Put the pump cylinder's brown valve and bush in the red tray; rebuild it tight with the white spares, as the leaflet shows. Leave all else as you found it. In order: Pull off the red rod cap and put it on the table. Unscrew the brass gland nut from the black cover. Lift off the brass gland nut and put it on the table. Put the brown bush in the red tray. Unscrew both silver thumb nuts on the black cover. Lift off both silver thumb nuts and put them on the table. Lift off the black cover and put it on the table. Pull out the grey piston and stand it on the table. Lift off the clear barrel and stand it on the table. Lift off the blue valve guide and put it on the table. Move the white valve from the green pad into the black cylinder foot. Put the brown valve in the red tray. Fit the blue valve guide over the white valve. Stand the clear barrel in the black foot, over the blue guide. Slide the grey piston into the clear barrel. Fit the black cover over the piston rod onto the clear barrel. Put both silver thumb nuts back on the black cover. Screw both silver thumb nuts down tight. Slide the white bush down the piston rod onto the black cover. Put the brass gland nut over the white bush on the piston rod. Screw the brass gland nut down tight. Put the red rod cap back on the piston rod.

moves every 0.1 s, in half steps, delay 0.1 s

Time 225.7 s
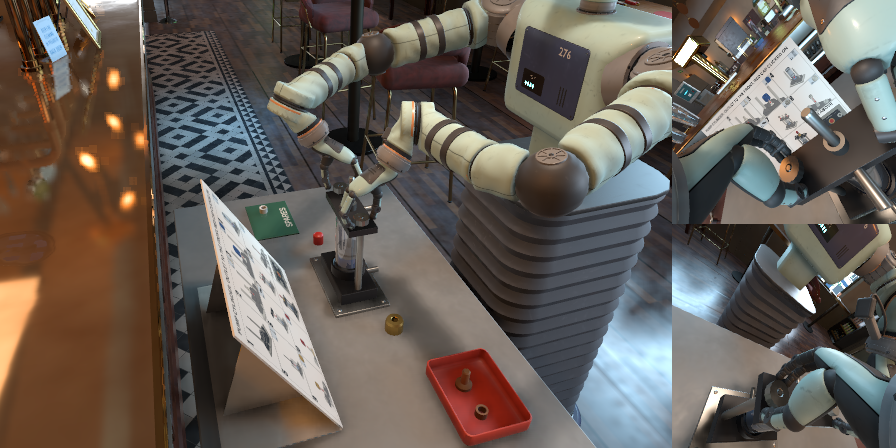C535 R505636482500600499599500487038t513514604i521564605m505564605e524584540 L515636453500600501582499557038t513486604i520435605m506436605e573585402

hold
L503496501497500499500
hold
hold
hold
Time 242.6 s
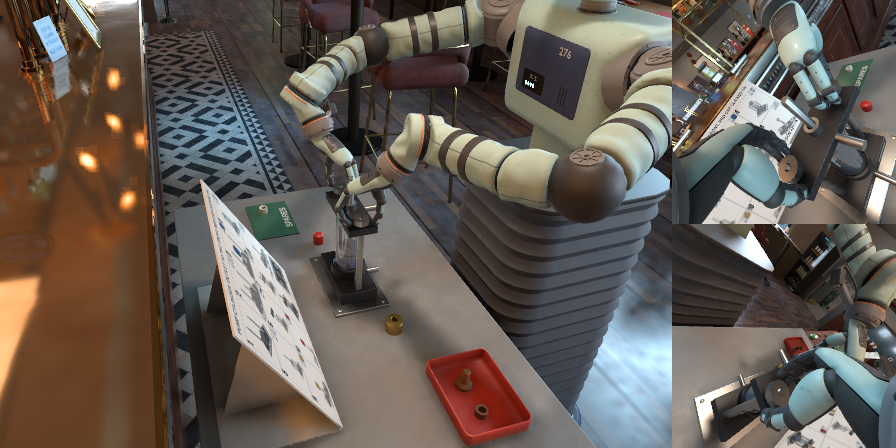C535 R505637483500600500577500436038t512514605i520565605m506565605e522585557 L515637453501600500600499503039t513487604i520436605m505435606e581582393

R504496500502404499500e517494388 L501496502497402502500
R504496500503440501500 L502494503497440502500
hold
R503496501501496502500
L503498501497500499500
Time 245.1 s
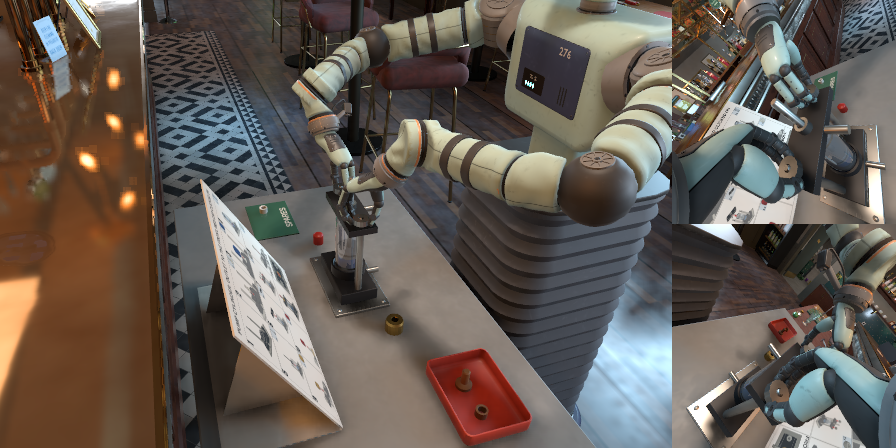C535 R505637482500600501538501407022t513522604i521557605m506556605e524587569 L515637453501600498590498456022t513478604i520443605m505443605e584581389

R504496502498602501500 L502496499503602501500
R503498501500602500500 L502496499502602499500
R504498500498602501500 L503496501502602499500
R503496501498602501500 L503498501500604500500
R503498501500604500500 L503496501500604500500
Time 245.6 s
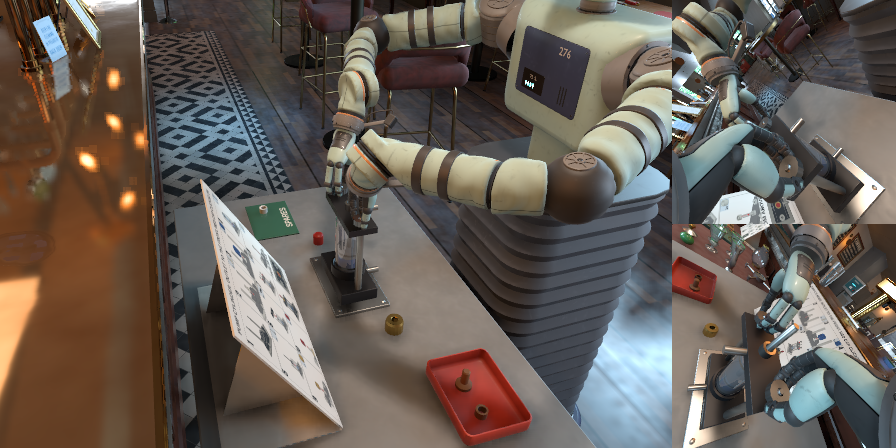C535 R505637483501600501444501417022t513522604i521557605m505557605e524583575 L514637453500600500515500401022t513478604i521443605m506443605e579585395

R503498501501604502500 L504496502500602500500
R502496499501604502500 L503496501498602501500
R502496499501596502500 L504496500498596501500
R502496499502558503500 L504496500498558501500e471500566
R503496501504520502500 L503496501497520499500
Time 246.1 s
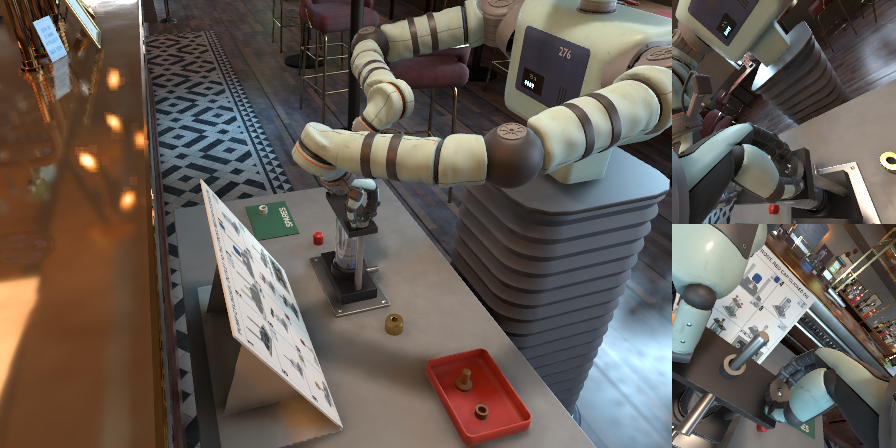C535 R505637482501600498400501498022t513522604i521557605m505556605e523586558 L514637453500600502427501432022t513478604i521444605m505444605e564583418

hold
Rt501515496i499493498m500492497
Rt501509498i499496499m500495498 L504496500498498501500t501486496i498507498m500507498
Rt500503500i500498500m500498500 Lt500495499i499503499m500503499
R503496501500498500500t500499500i500501500m500501500 Lt500501500i500499500m500499500
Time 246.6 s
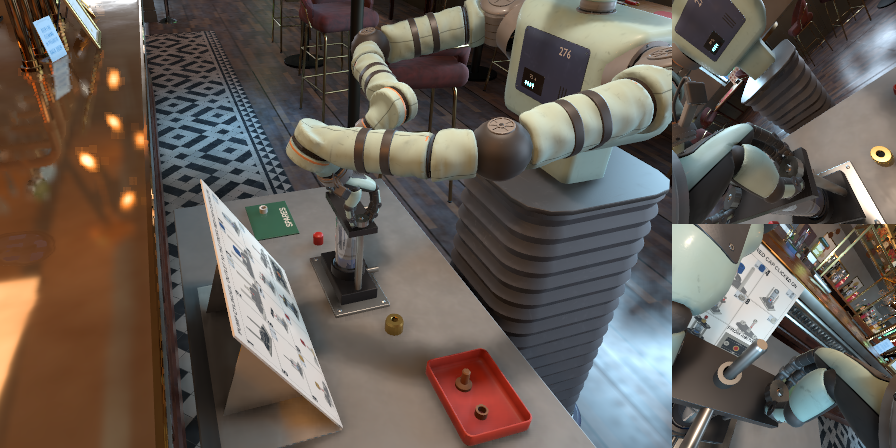C535 R505637483500600500400500507022t513522604i521557605m505556605e523585555 L514637453500600501421500438022t513478604i520444605m506444605e563584422

Ri500501500m500501500 L504496500500496500500t500501500m500499500
R503498501500490500500t500499500i500502500m500502500 L504496500500488500500t500502500i500498500m500498500
R503498501500458500500t500498500i500502500m500502500 L503498501500458500500t500502500i500498500m500498500
R503496501500426500500t500494500i500506500m500506500 L503498501500424500500t500505500i500494500m500494500
R503496501500410500500m500506500 L504496500500408500500t500505500
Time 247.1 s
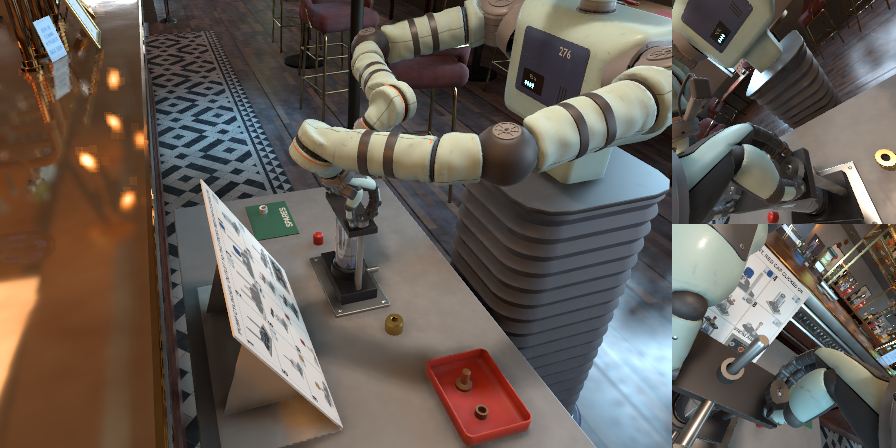C535 R505637483501600500400501492027t513519605i521559605m505559606e523586559 L514637453500600500432500427028t513481605i520441605m506441605e565585417

R503496501498408501500i499504500 L503496498501406502500
R501496502498408501500m501502500 L502498499501406502500e554510426
R501498502499406498500 L503498501503406501500
R500496500499408498500 L503498501503406501500
R500494500497408499500 L502496499501406502500
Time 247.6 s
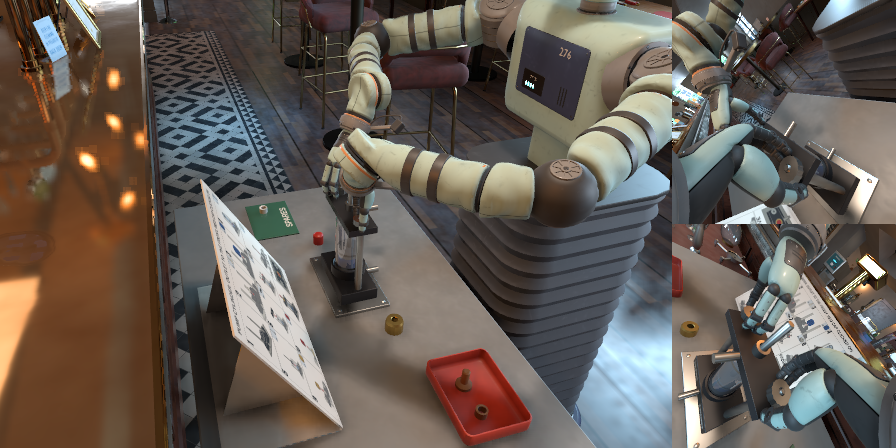C535 R505637483501600502442502419038t513514605i520565605m505565606e524585575 L514637453500600499513499401038t513486605i521436605m506436606e579588396

R500496500497408499500 L503496501501406502500
R498494501497416499500 L504496502503414501500
R500494500497448499500 L504496502504448502500
R503496501497482499500 L503496501501482502500
hold
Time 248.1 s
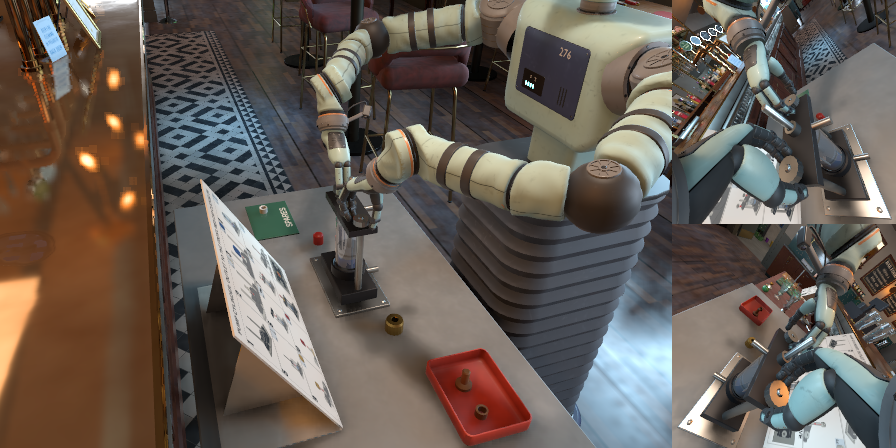C535 R505637483500600500512500401038t513514605i520565605m506565606e524584574 L514637453500600500578500437038t513486605i521436605m506436606e586584388

R503498501500500500500
hold
Rt500504500i500497500m500497500 Lt500496500i499503500m500503500
Rt500506500i500495500m500494500 Lt500494500i499505500m500505500
Rt500506500i500495500 Lt500494500m500506500
Rt500505500i500495500m500494500 Lt500495500i500505500m500506500
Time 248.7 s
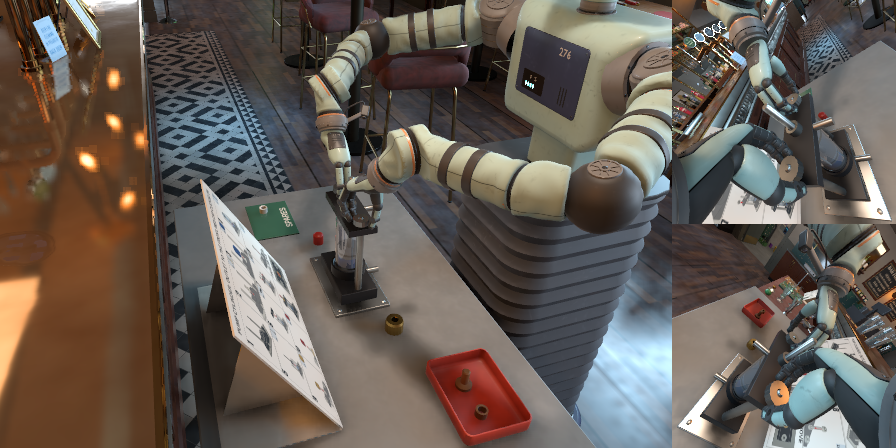C535 R505637482500600500514500401031t513518605i520561605m506561606e524585573 L514636453500600500579500438031t513482605i520439605m506439606e586584388

Rt500505500i500495500m500494500 L502498503t500496500i500505500m500506500
R503496501500502500500t500499500i500495500m500494500 Lt500501500i500505500m500501500
Ri500497500m500500499 L503498501500502500500t501491498i500503499m500504498
Rt501512497i499496499m500494497 Lt502480494i499507498m499509496
R501498502500502500500t502523493i499492497m499490495 L503498501500502500500t503472490i498511496m499513494
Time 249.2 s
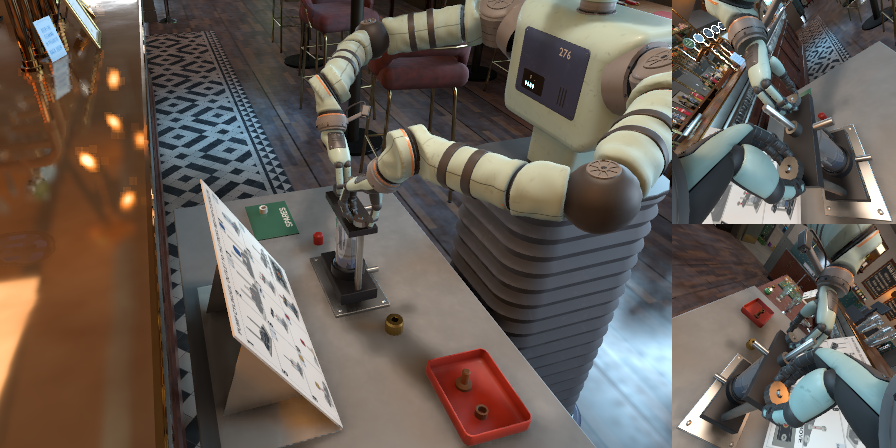C535 R505636482500600500513500401026t513518605i520557606m506558606e524585573 L514637453500600500578500438024t513480604i520443605m505443605e586584388

R501498502500504500500t503529490i498488496m499486495 L504496502500504500500i498512496
R503496501500508500500 L503496501500508500500i499513496m500513495
R503496501500528500500 L501496502500528500500i499513496
R501496502501548502500 L501496502500550500500
R501496502500556500500t502527490 L504496502501558502500
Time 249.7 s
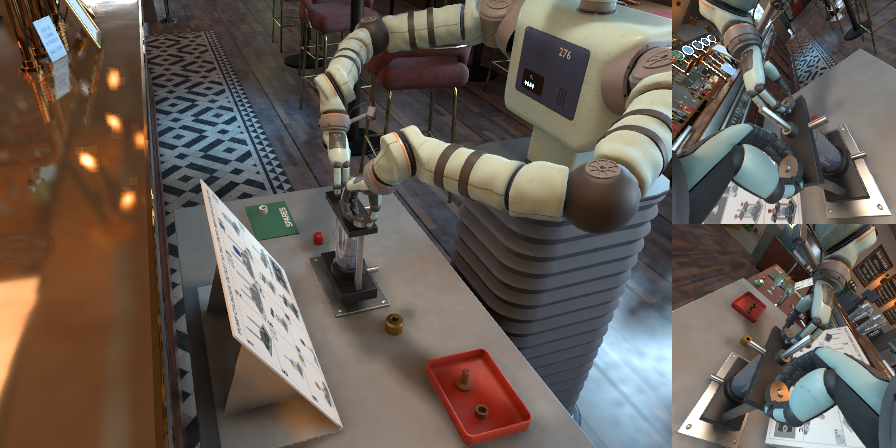C535 R505637482500600500497500400022t513522604i520556605m505557605e524584575 L514637453500600500567500426022t513478604i520443605m505444605e585584389

R503496501500556500500 L504496502501560502500
R503496501500558500500 L504496502500560500500
R501496502500554500500 L504496502500556500500
R501496502498534501500 L504496502500536500500
hold
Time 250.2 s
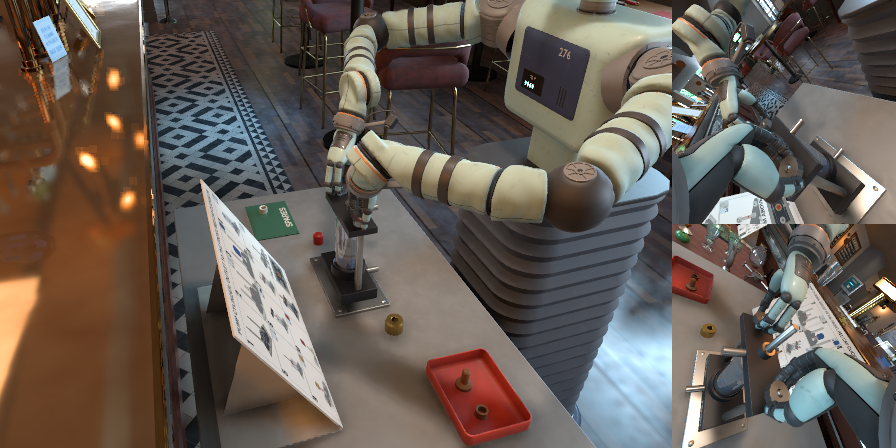C535 R505637482500600500449500414022t512522604i520556605m505556605e524581576 L514637453500600501520501402022t514478604i520443605m505444605e581587394

L504496502498502501500
hold
R501496502500502500500 L504496502500502500500
R501496502500514500500 L504496502500514500500
R501496502500528500500 L504496502498526501500
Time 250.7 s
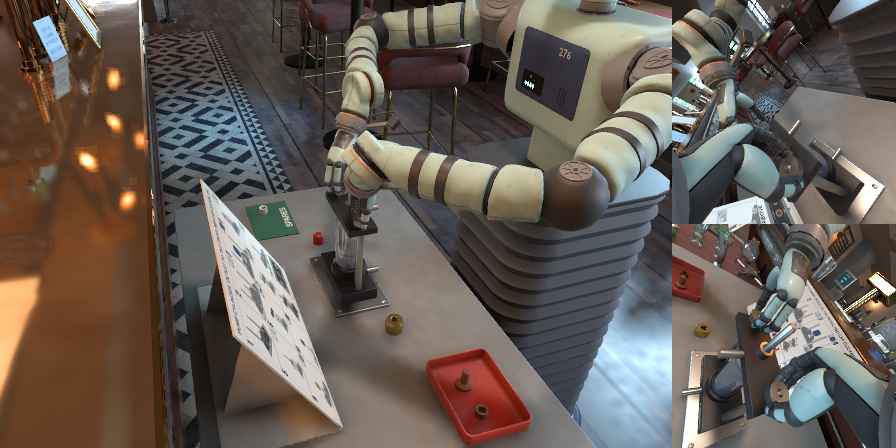C535 R505637482500600500445500416022t512522604i520556605m505556606e524582576 L514637453500600501515501401022t514478604i520443605m505444605e580587395

R501496502500534500500 L504496502498532501500
R501496502500532500500 L504496502499532498500t500474490
R501496502500520500500 L504496502499520498500
hold
Rt506527490m500486494 L504496502498502501500
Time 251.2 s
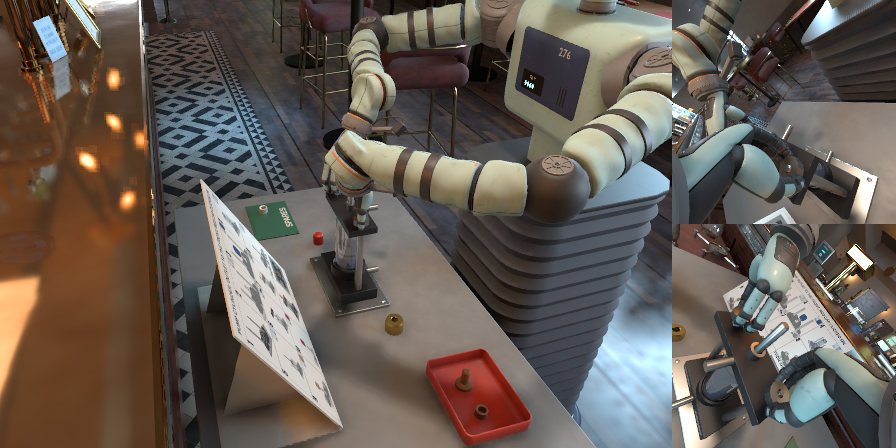C535 R505637482500600500427500432021t510522604i520555605m505557606e524583573 L514637453500600501492501400022t515478604i520443605m505445605e576588400

hold
R501496502500502500500 L504496502498502501500
R501496502499516498500 L504496502500514500500
R501496502499528498500 L504496502500528500500
R501496502500532500500 L504496502498534501500t498474490
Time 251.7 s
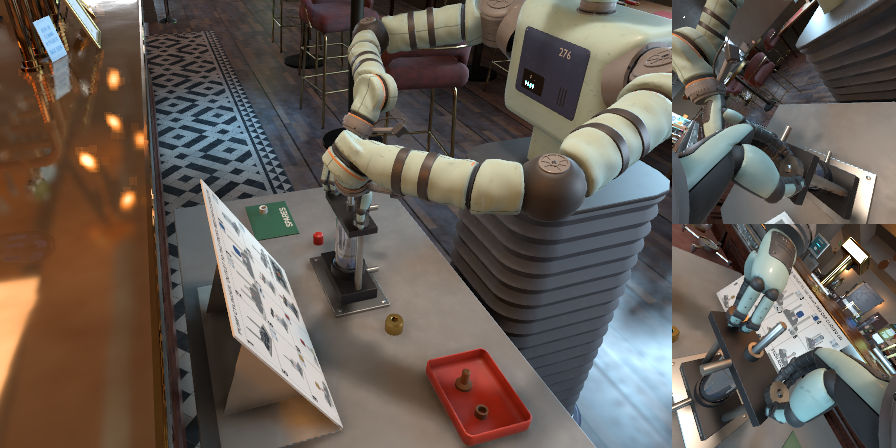C535 R505637482500600499422500438022t510522604i520555605m506556606e523583572 L514637453500600501484501401022t515478604i520443605m505445605e575588401

R501496502500532500500t508527489i498489496 L504496502497532499500
R501496502502520499500 L504496502497520499500
R501496502502508499500
hold
hold
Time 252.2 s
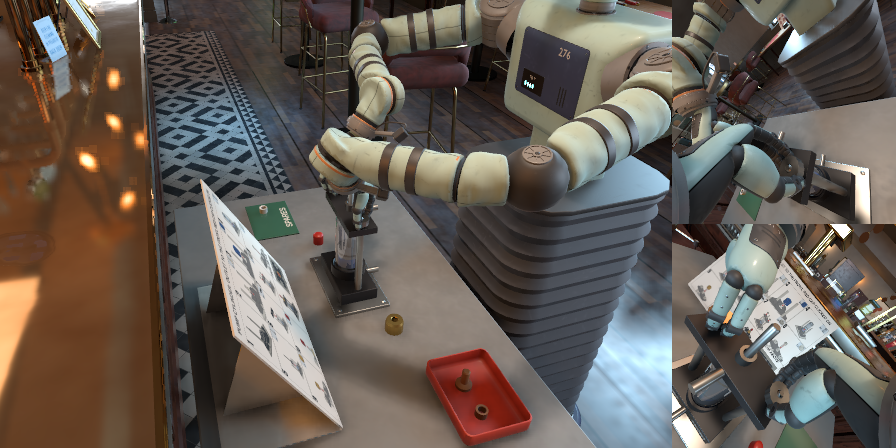C535 R505637482501600500412500453021t510521604i520555605m506556605e523584568 L514637453500600501466501406021t515478604i520443605m505445605e571587406

Rt510528490 L504496500500514500500
L504496500500528500500
L505496501498534501500t496474490m500511496
L505496501498534501500
L504496500497522499500
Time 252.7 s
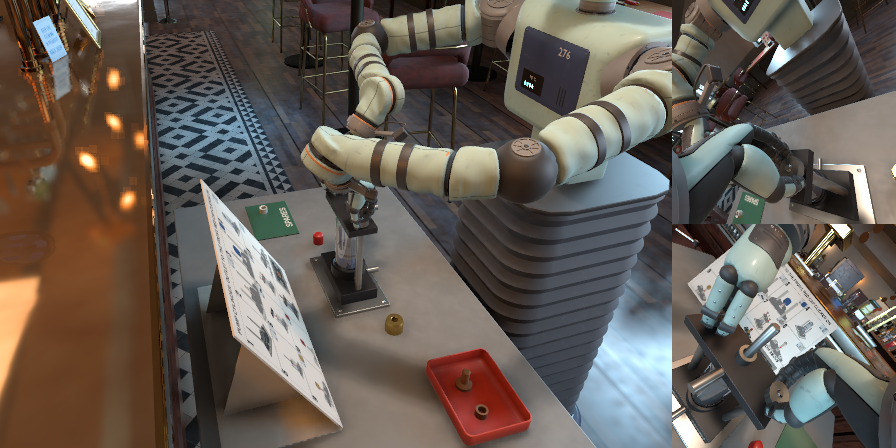C535 R505637482501600500412500453022t511521604i520555605m506556605e523584568 L514637453500600502448501415021t515478604i520443605m504445605e568586410

hold
hold
L504496500498516501500
L504496500498530501500t495474490
L505496501498534501500
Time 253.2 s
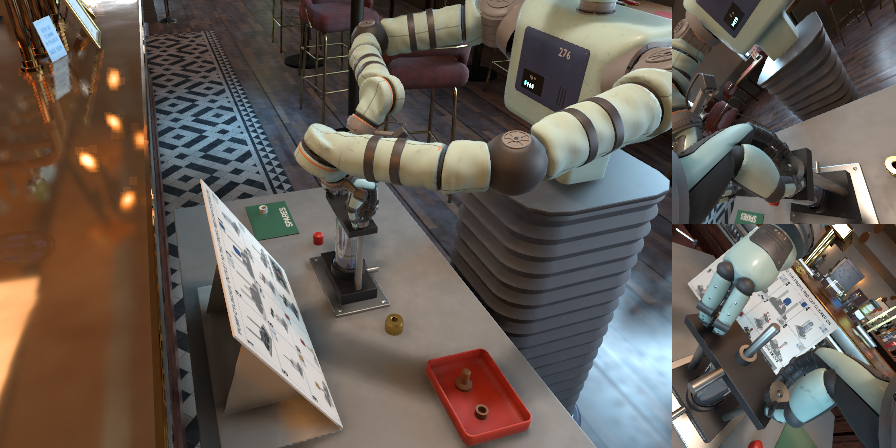C535 R505637482501600500412501453022t512521604i520555605m506556605e523584568 L514637453500600501437501422021t515478604i520443605m504446605e566585414

Rt509528489m498486494 L504496500498532501500
L506496499497522499500
Lt492474490m501509496
R503496501
hold
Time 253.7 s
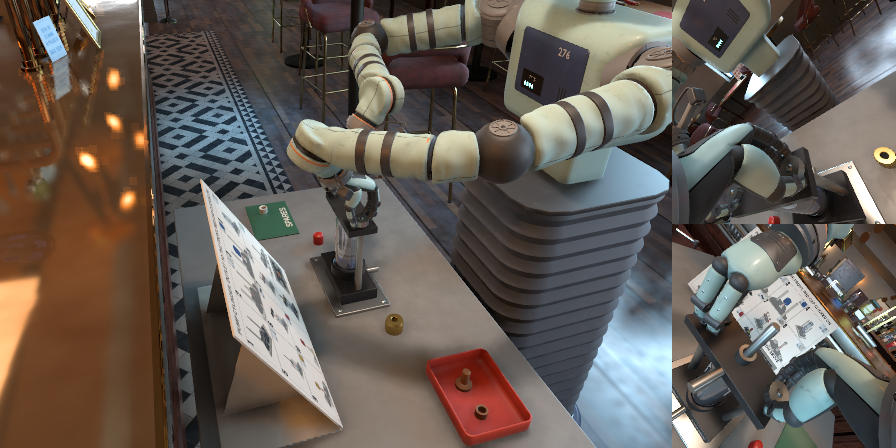C535 R505637482501600500412501453021t514521604i520555605m505555605e523584568 L514637453500600501424501435021t517478604i520443605m504446605e563584420

L504496500500500500500
Ri498488496m500488495 Lt490474490
hold
hold
hold
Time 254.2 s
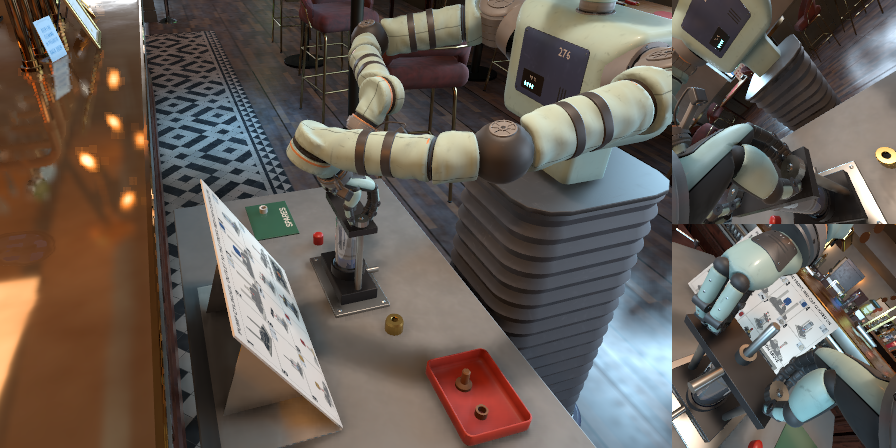C535 R505637482501600500412501453021t514521604i520555605m505556605e523584568 L514637454501600502424502435018t506476603i520443605m505447605e563584420

Lt507480493i498516495m500510496
Rt505527490 Lt515485495i498514496m500510496
Lm500510496
Rt503518495i498492498m500492497 Lt514486496i498512496m499509496
Rt501504499i500498499m500498499 Lt513497501i499504499m499500499
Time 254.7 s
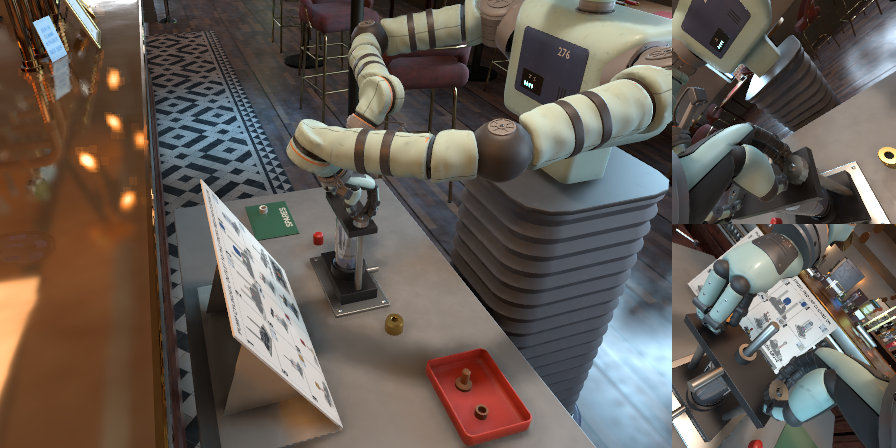C535 R505637483501600500412501453021t515522604i521556605m505556605e523584568 L514637455501600502424502435004t500466600i521446605m506451604e563584421

Rt500499500i500501500m500501500 Lt511514504i500492500m500487501
Rt500499500i500501500m500501500 Lt510523504i500486500m501480501
Rt500499500i500502500m500502500 Lt512525503i500485500m501481501
Rt500498500i500502500m500502500 Lt512520501i499491501m500490501
Rt500493500i500507500m500507500 Lt505508500i499497500
